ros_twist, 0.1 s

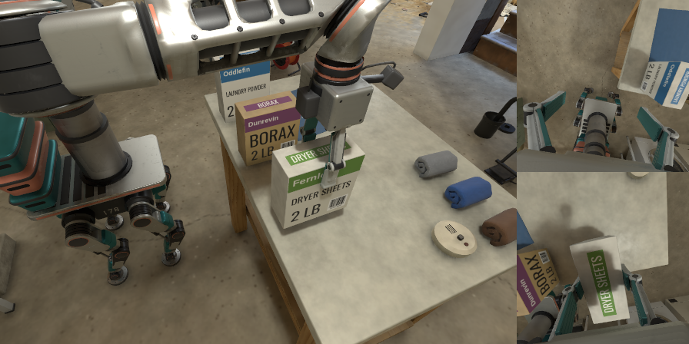R 545 -641 1000, 0 -1 -100, 0 -100 1, 69. L 493 45 1122, 0 0 -100, 0 -100 0, 144. Camera 313 -942 1380, 24 63 -74, 93 -36 -1

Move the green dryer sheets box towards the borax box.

right_twist: {linear: {x: 0.004, y: 0.063, z: -0.106}, angular: {x: 0.00, y: 0.00, z: 0.00}}
right_gripper: {position: 0.066}
left_twist: {linear: {x: 0.000, y: 0.000, z: 0.000}, angular: {x: 0.00, y: 0.00, z: 0.00}}
left_gripper: {position: 0.144}
